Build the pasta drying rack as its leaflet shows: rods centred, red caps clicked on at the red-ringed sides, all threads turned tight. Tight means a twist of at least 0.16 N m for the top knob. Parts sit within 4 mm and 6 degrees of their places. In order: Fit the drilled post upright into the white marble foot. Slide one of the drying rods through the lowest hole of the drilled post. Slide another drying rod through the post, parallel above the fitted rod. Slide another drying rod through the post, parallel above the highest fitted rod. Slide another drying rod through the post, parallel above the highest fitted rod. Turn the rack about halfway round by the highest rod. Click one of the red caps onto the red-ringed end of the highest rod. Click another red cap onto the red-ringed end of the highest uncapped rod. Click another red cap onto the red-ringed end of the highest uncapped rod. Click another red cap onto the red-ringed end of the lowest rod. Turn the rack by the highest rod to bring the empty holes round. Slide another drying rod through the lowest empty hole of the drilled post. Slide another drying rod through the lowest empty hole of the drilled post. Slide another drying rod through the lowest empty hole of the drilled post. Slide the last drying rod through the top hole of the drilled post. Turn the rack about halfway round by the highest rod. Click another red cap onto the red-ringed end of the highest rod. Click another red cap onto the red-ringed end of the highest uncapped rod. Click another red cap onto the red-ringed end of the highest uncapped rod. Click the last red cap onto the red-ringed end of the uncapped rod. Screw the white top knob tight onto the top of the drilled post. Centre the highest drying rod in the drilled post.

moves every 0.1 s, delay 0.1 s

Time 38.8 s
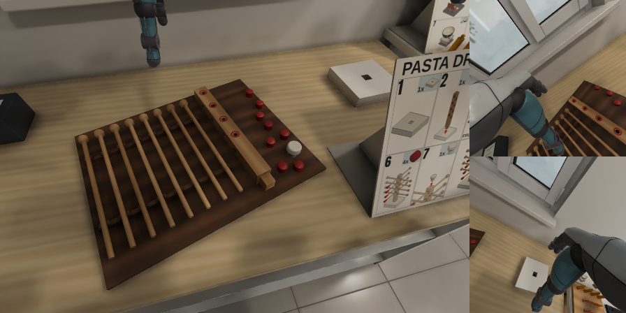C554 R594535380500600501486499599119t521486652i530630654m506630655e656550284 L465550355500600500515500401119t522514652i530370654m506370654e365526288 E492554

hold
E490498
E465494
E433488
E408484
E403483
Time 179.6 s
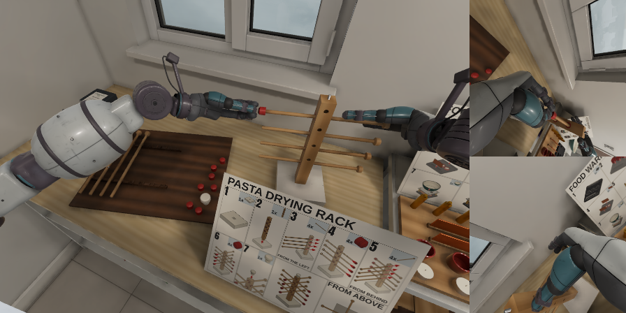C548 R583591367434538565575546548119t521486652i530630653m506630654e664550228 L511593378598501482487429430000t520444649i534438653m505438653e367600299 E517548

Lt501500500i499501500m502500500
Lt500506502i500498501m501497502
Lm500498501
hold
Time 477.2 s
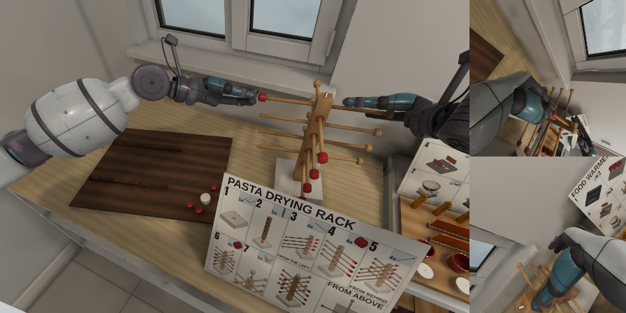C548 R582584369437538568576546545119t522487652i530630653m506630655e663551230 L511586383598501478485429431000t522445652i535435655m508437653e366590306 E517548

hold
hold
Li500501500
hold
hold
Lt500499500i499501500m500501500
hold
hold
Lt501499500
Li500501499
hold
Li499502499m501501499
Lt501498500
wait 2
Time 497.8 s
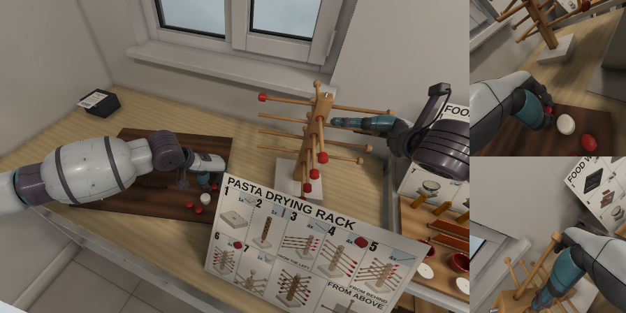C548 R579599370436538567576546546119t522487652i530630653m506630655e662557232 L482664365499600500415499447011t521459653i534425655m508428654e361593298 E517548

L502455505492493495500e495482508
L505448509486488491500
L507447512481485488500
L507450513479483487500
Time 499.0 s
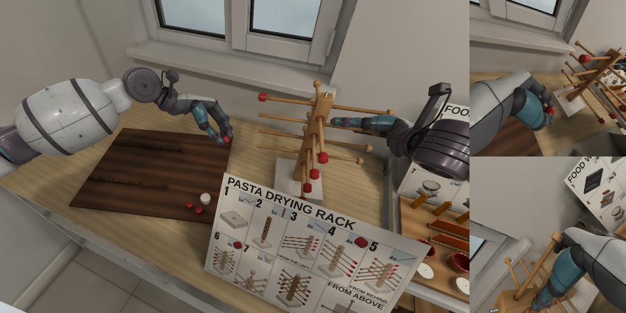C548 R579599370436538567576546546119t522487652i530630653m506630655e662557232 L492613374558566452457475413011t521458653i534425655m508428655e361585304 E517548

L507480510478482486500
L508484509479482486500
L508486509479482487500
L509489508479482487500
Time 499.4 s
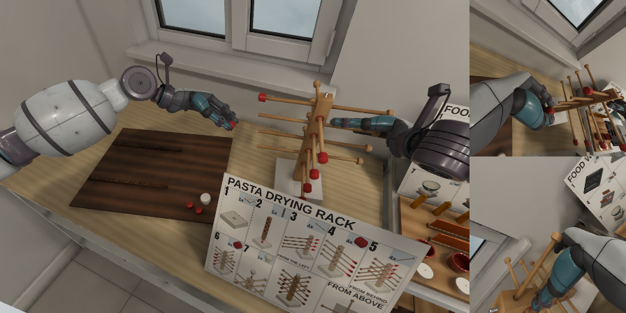C548 R579599370436538567576546546119t522487652i530630653m506630655e662557232 L496605379580538454472456415011t521458653i534425655m508428655e361587303 E517548

L509492508479482486500
L510495508479482486500
L512496506481484488500
L516497503484487490500
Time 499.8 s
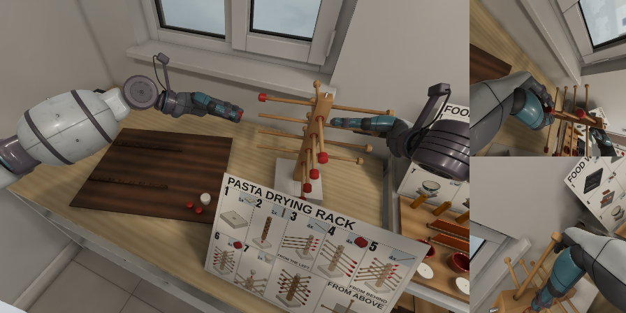C548 R579599370436538567576546546119t522487652i530630653m506630655e662557232 L500600383594510469482436425011t521458653i534425655m508428655e361590301 E517548

L521499499490492493500
L523499497496496497500t501489497i498509497
L516499497
L507500499
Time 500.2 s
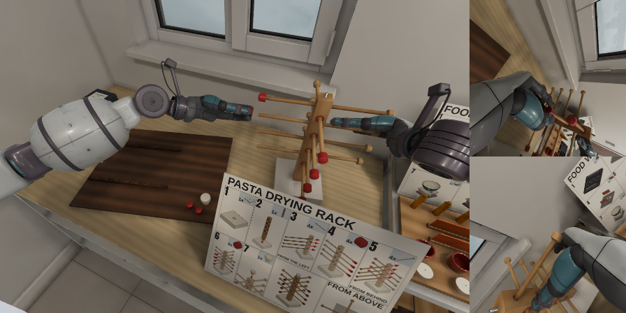C548 R579599370436538567576546546119t522487652i530630653m506630655e662557232 L509599383597500478484429431011t521458653i534425655m508428655e364593301 E517548

hold
hold
hold
hold
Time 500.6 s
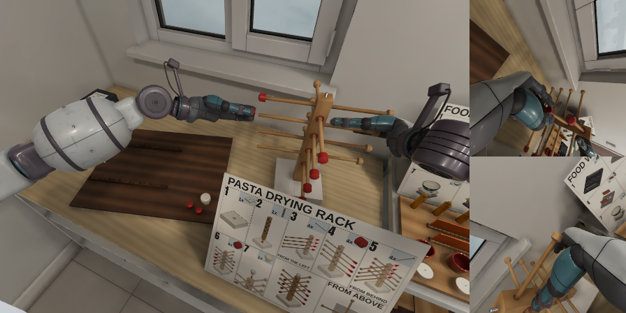C548 R579599370436538567576546546119t522487652i530630653m506630655e662557232 L509599383597500478484429431011t521458653i534425655m508428655e365593302 E517548

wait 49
R499500501 L503501498500498503500
L506501497501496505500e498490506
L509501497501497505500t503489497i498510497e500492507
L510501497e504499506
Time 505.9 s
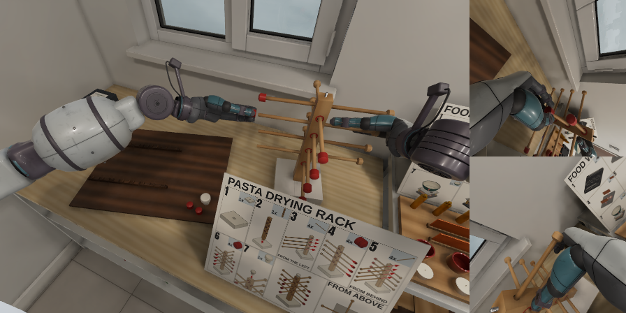C548 R579599370436538567576546546119t522487652i530630653m506630655e662557233 L510600382598503480488429431011t521458653i534425655m508428655e364592303 E517548

L510503498500500499500e505505503
R499500500e500497501 L508505499500500498500e504507500
L504505499499500498500
hold
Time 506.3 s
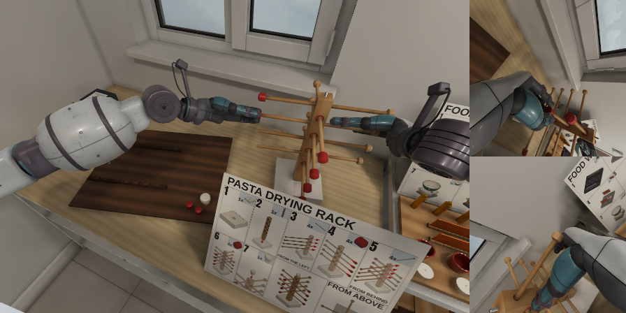C548 R579599370436538567576546546119t522487652i530630653m506630655e662557233 L514601381598504481489429430011t521459653i534426655m508428655e366592305 E517548

hold
hold
hold
hold
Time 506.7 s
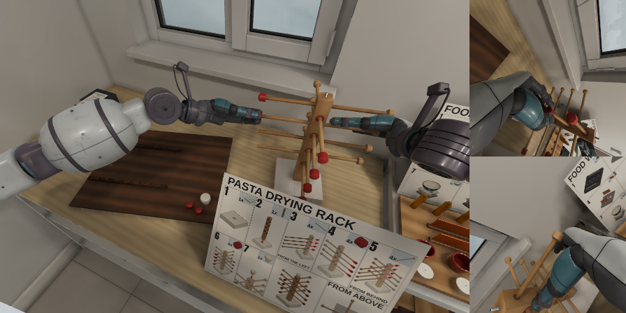C548 R579599370436538567576546546119t522487652i530630653m506630655e662557233 L514601381598503481489429431011t521459653i534426655m508428655e366593304 E517548

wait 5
Rm500501499
hold
hold
hold
Rm500499501
hold
hold
hold
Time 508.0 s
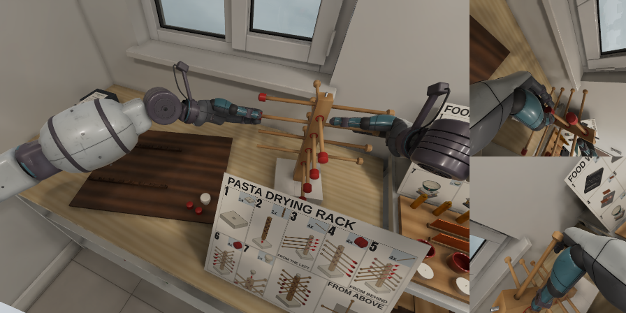C548 R579599370436538567576546546119t522487652i530630653m506630655e662557233 L514601381598503481489429431011t521459653i534426655m508428655e366593304 E517548

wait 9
Lt501489497
hold
Rm500500499
hold
hold
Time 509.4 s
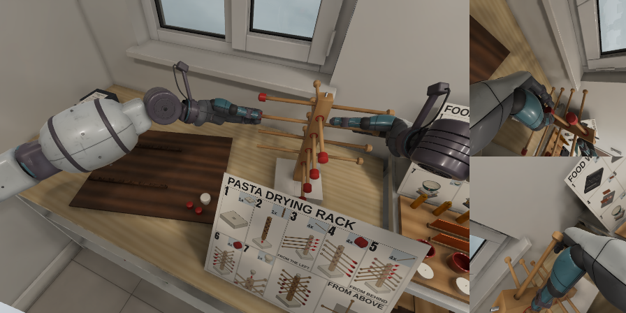C548 R579599370436538567576546546119t522487652i530630653m506630655e662557233 L514601381598503481489429431011t520459653i534426655m508428655e366593304 E517548

hold
Rm500500501
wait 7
Lt503489498
hold
hold
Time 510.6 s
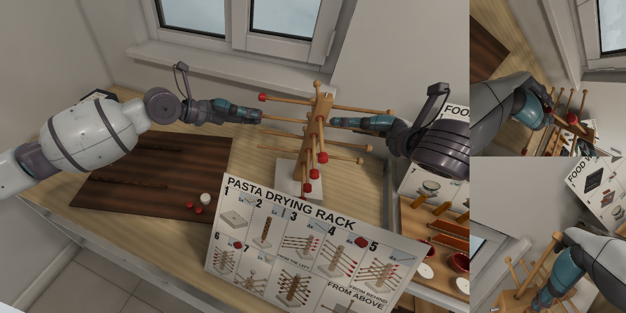C548 R579599370436538567576546546119t522487652i530630653m506630655e662557233 L514601381598503481489429431011t520459654i534426655m508428655e366593304 E517548

hold
hold
hold
hold
Rm500500499
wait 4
Rm500500501
hold
Lt502493498i499506498m500502499
Lt500499500i500501500m500501500
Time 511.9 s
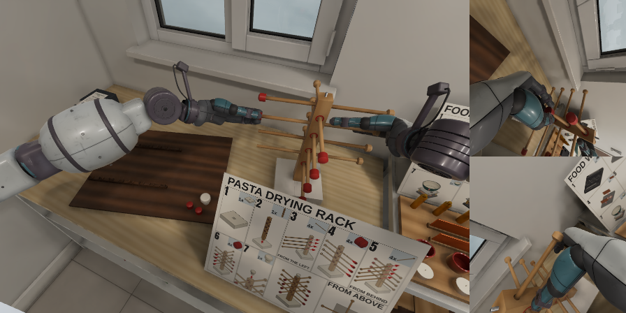C548 R579599370436538567576546546119t522487652i530630653m506631654e662557233 L514601381598503481489429431011t520459654i534426655m508428655e366593304 E517548

Lt500501500i500499500m500499500
hold
Lt500501500i500499500m500498500
Li500499500
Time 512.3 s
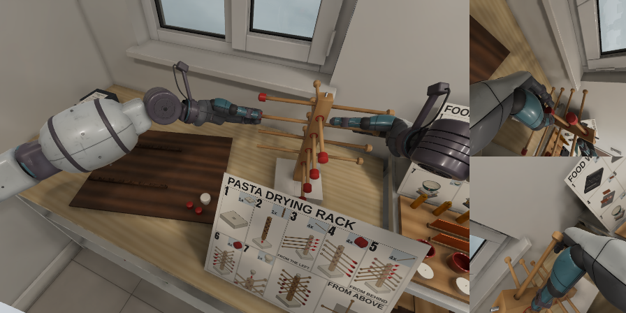C548 R579599370436538567576546546119t522487652i530630653m506631655e662557233 L514601381598503481489429431014t520461654i534424655m508427655e366593304 E517548

Rm500499500 Lt500504500i500496500m500495500
Lt501505499i499494499m500492499
Lt501503499i499496499m500494500
Li499499499m501498500
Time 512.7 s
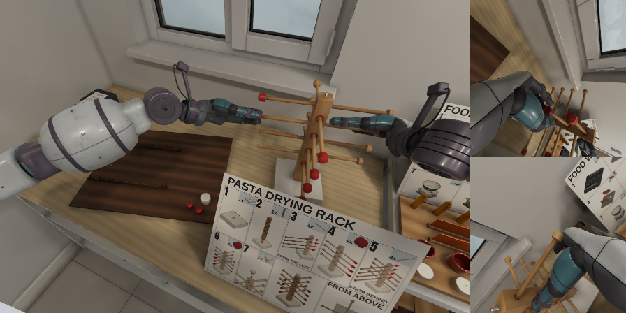C548 R579599370436538567576546546119t522487652i530630653m506630655e662557233 L514601381598503481489429431023t521464654i534420655m508421654e366593304 E517548

L498500501t501499500i500501500
L493500502
L489500503
L489499504500501499500
